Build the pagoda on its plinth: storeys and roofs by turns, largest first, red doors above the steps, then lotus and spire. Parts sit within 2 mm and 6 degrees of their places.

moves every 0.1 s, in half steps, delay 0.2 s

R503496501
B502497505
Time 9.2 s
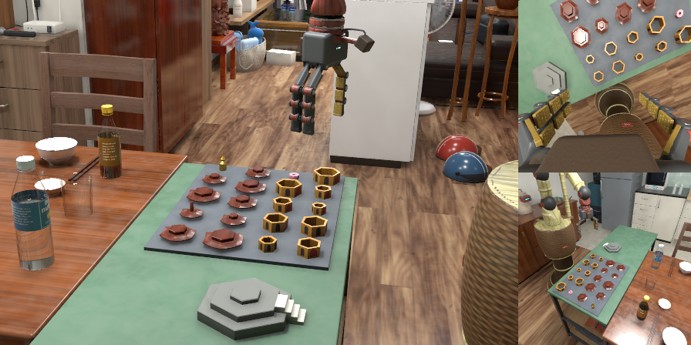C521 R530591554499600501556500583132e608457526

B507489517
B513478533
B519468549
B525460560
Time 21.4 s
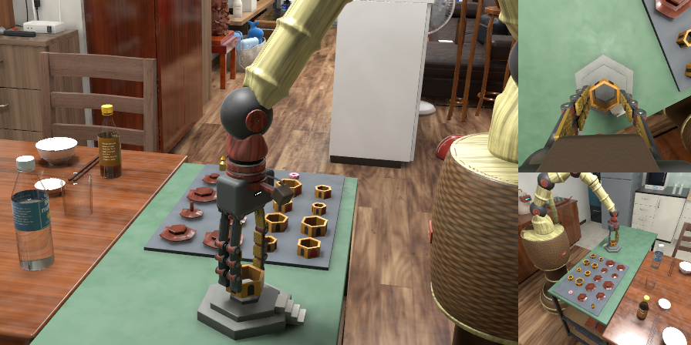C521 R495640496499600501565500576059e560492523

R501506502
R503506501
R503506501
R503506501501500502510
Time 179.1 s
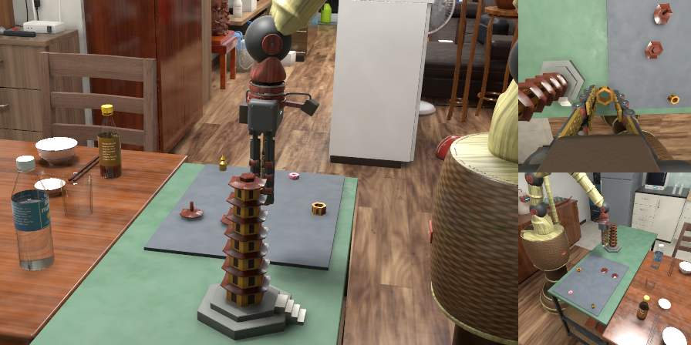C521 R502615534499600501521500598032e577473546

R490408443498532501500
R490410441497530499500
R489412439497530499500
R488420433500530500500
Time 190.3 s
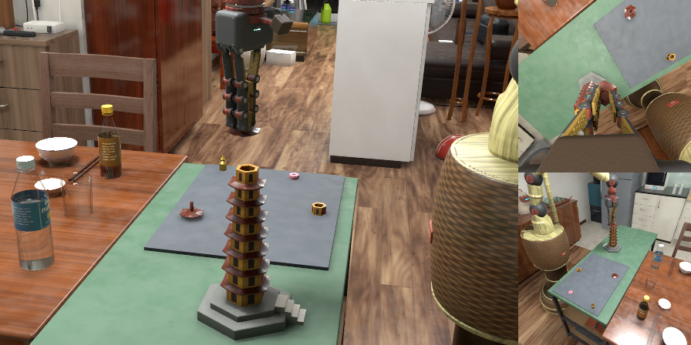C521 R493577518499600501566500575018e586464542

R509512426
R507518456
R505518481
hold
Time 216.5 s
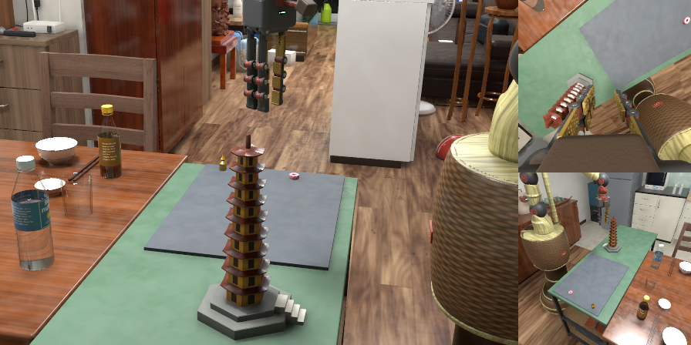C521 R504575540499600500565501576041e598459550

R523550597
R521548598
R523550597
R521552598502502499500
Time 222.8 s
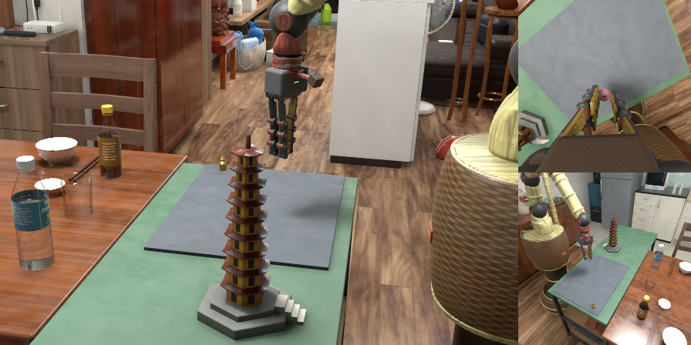C521 R514616593499600501566500575022e584470571

R483448407
R483446407
R484448409
R482446409
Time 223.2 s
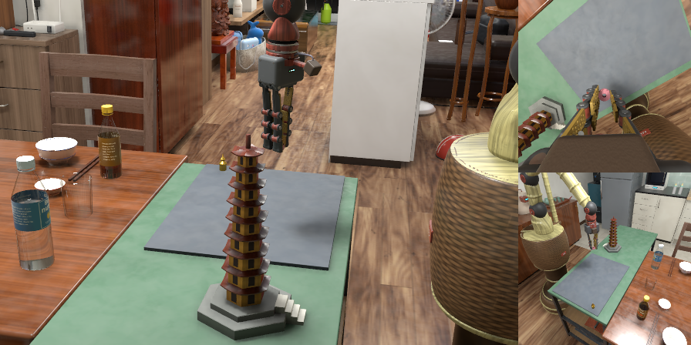C521 R510605573498600501566500575022e588466562

R482446409
R482446408
R482446408
R484448409
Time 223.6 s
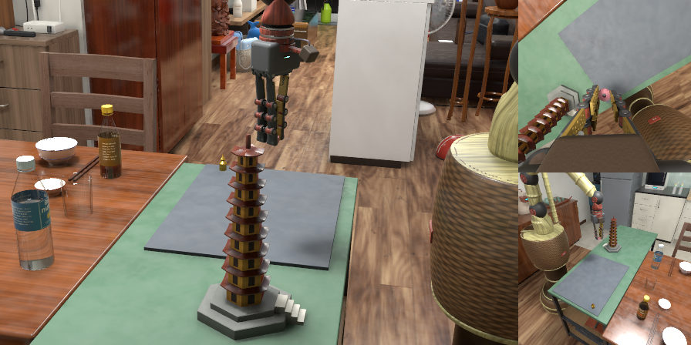C521 R506595553499600501566500575022e592463554

R482446408
R483448407
R482448408
R484450409
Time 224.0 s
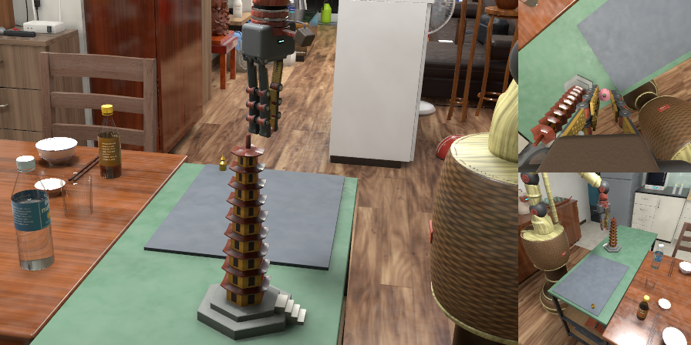C521 R502584533499600501566500575022e593461548

R483450407
R484454409
R485460415
R488472427
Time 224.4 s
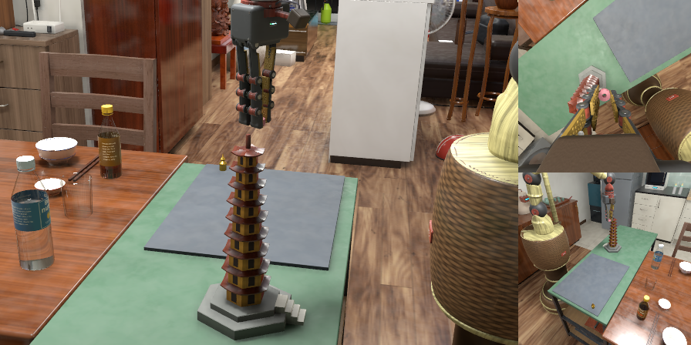C521 R498574513499600501566500575022e591462542

R491486449
R497498473
R500502491
hold
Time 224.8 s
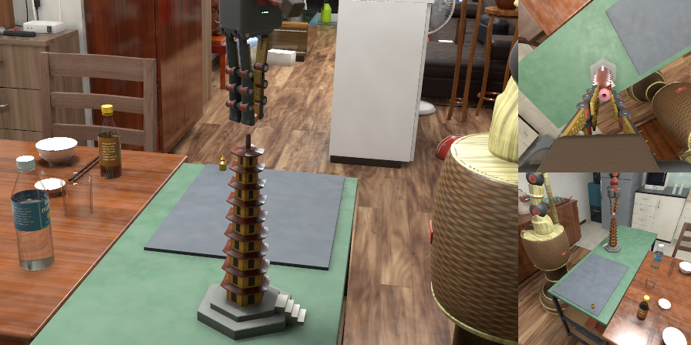C521 R495569497499600501566500575022e588463536

hold
hold
hold
hold
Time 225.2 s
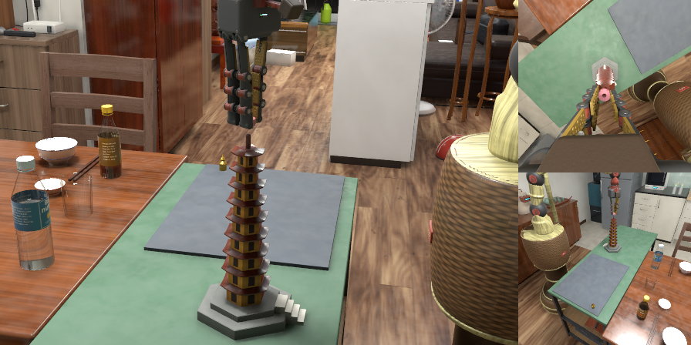C521 R495569495499600500566501575022e587464535

R503496503
R504496505
hold
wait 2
R503510503
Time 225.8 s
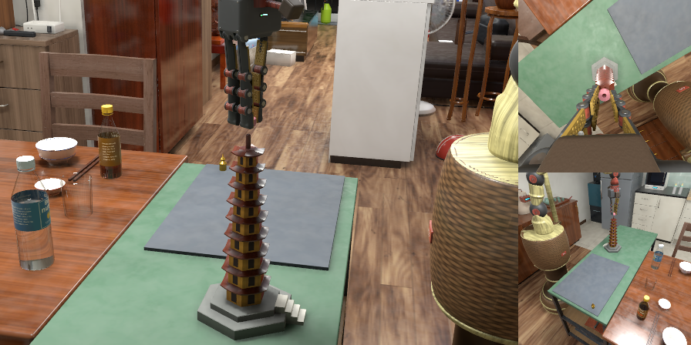C521 R495569496499600500566501575022e587464535

R506520504
R506520504
R503512503
R501512502
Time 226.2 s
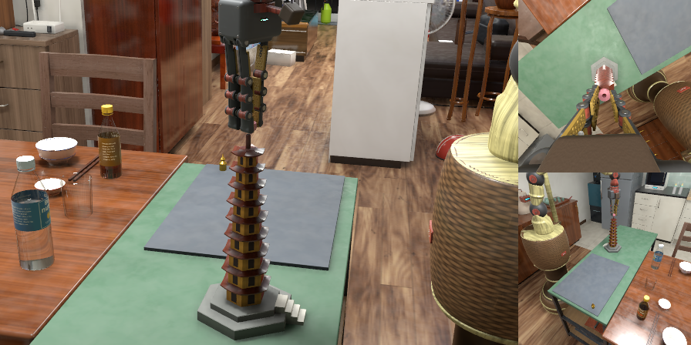C521 R495572496499600500566501575022e587464535

R503514501
R502516499
R502516499
R503512501
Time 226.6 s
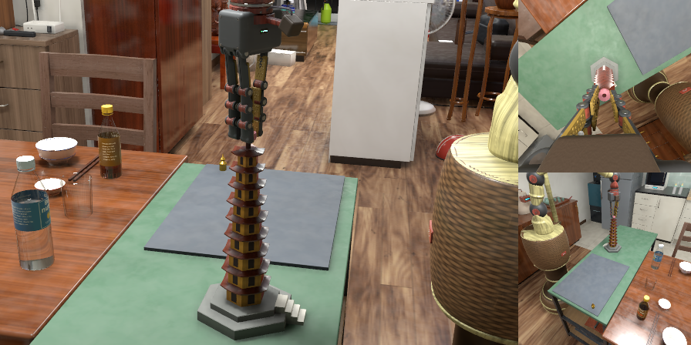C521 R495576496499600500566501575022e586465535

R503506501500500500512
hold
hold
hold
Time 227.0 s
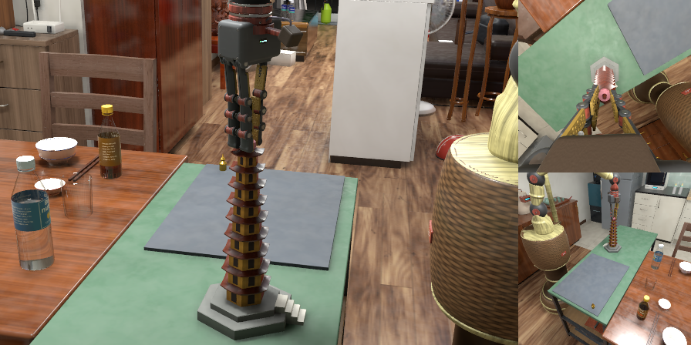C521 R495579496499600500566501575022e585466534

hold
hold
hold
hold
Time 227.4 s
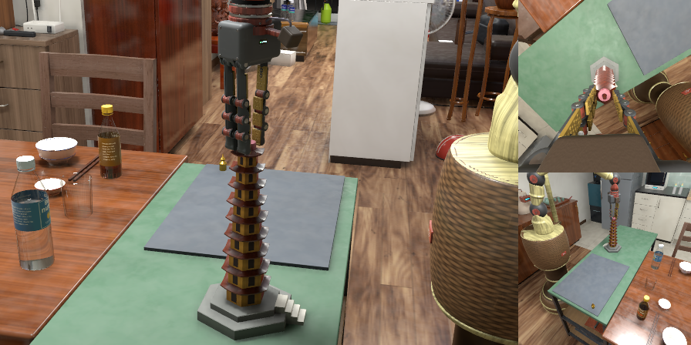C521 R495579496499600500566501575034e584466534

R503486503
R504472505
R501456513
R500450526500500500504
R497462554
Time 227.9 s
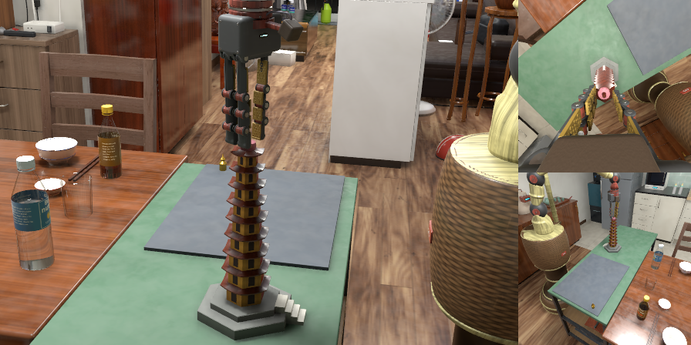C521 R495576496499600500566501575034e585465534

R494482581
R492506597
R492518602
R494528601
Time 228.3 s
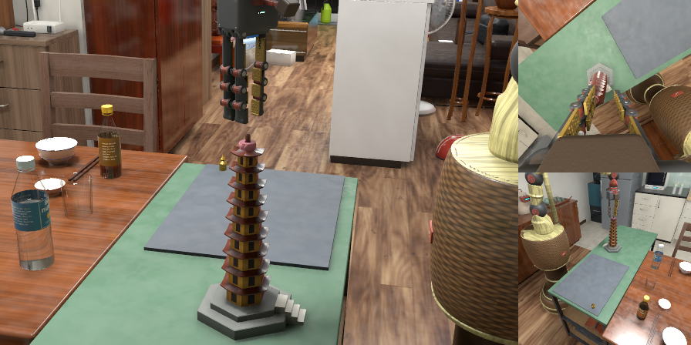C521 R494570509499600500566501575038e588463539

R494532601
R494534601
R492534602
R494536601500500500500
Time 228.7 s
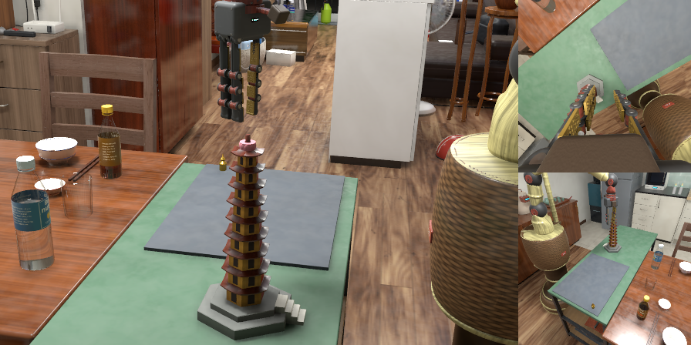C521 R492577530499600500566501575038e587463546

R493536599
R493536599
R493536599
R493538599
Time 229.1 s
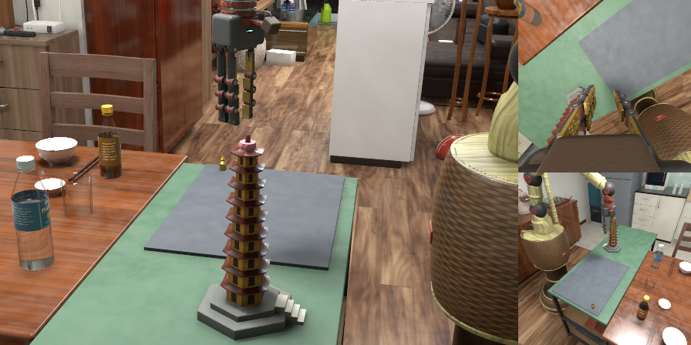C521 R490585551500600499566501575038e583465553

R493538599
R493538599
R491536600
R491538600
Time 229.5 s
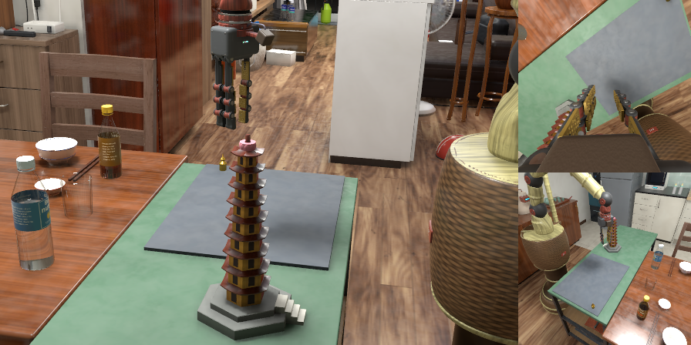C521 R487594572500600499566501575038e578469562

R493538599
R492536597
R492536597
R493536599
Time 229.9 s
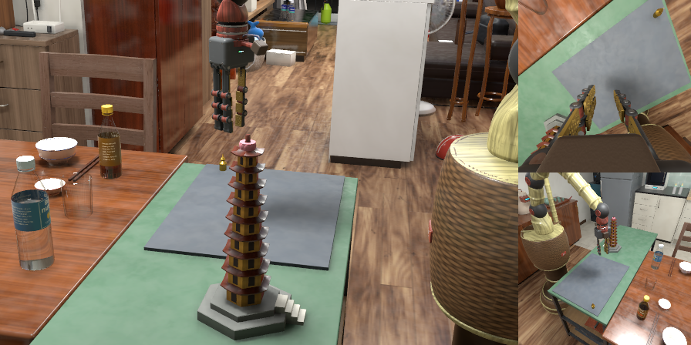C521 R485601591500600499566501575038e572475571

R491538600
R490538598
R492538597
R492538597
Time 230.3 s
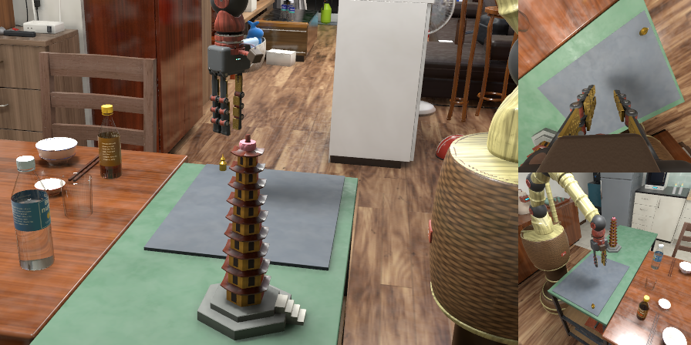C521 R483611614500600499566501575038e566482582

R492538597
R491538595
R491538595
R491542594
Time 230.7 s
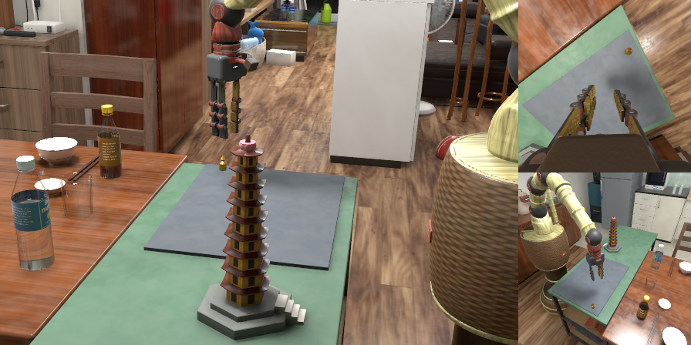C521 R481620636500600499566501575038e561492594

R490542592
R492544582
R495540568
R496532541
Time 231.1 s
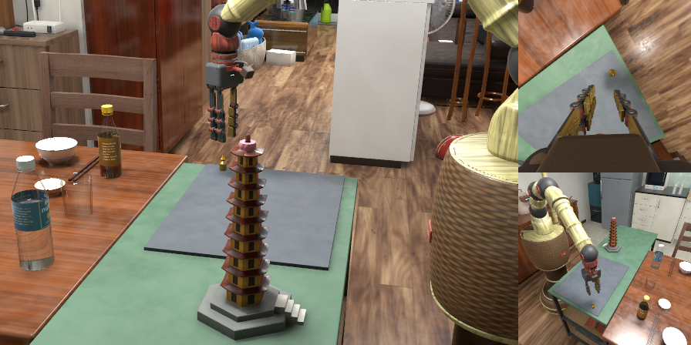C521 R479629656500600499566501575038e556505606

R497520519
R500508504
R502500499
hold
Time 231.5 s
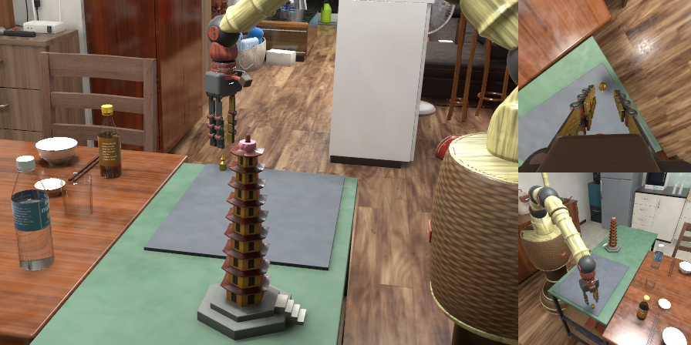C521 R478636664500600499566500575038e554514612

hold
R501496497500500500500
hold
R499502494
R498510490
R497526488
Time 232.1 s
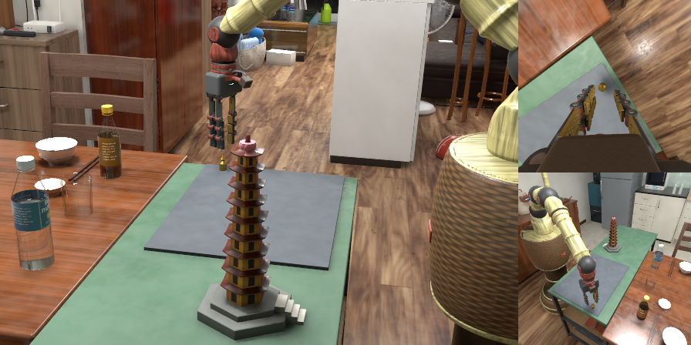C521 R478636664500600500566500575038e554515612

R497542493
R500550496501500502500
R501548497
R503536497501500502476
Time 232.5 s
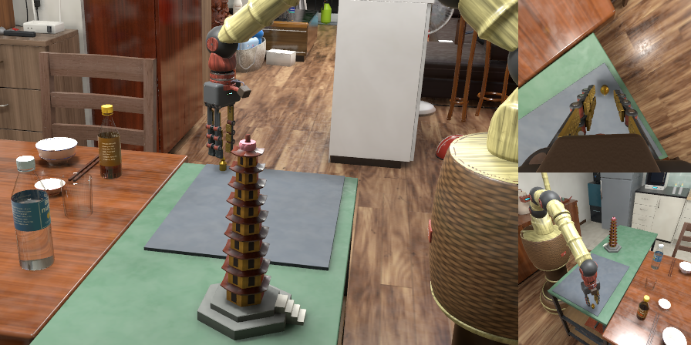C521 R477644663500600500566500575038e552519613

R505526496
R501512497
hold
hold
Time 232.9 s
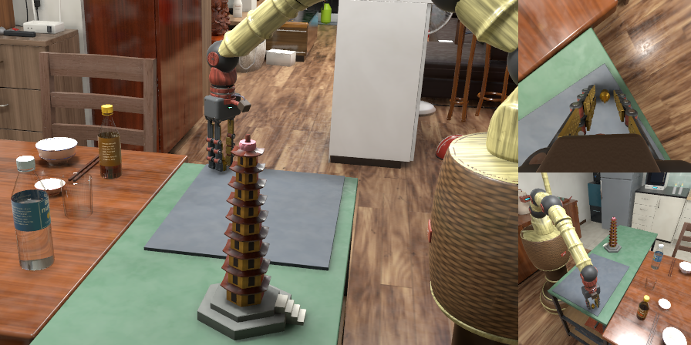C521 R477652663499600500566501575038e551524614

hold
hold
hold
hold
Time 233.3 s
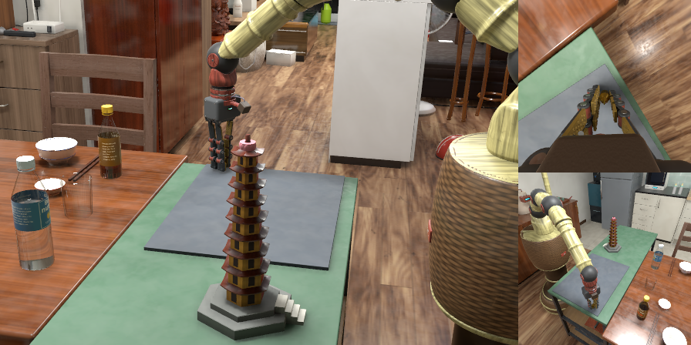C521 R477652663499600500566501575020e551524614

R503496497502500499494
R503494497
R503484497
R501472493
R504460474
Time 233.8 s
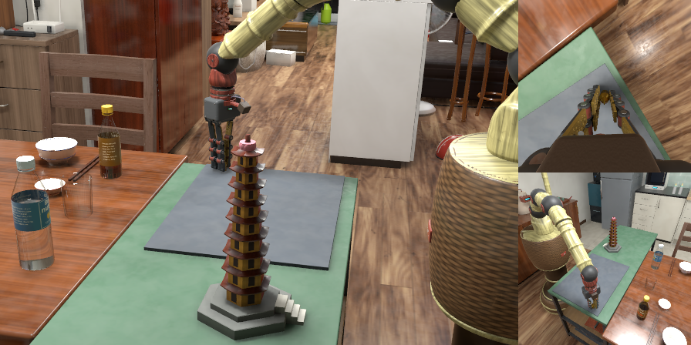C521 R477652663500600501566500575019e551524613

R506450449
R509442426
R511440410
R512442401
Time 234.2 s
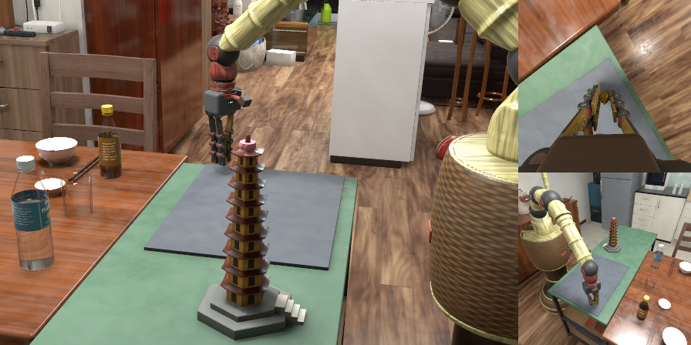C521 R477647659499600501566500575019e552517610

R513444400497500499500
R513446400
R513446399
R511446399
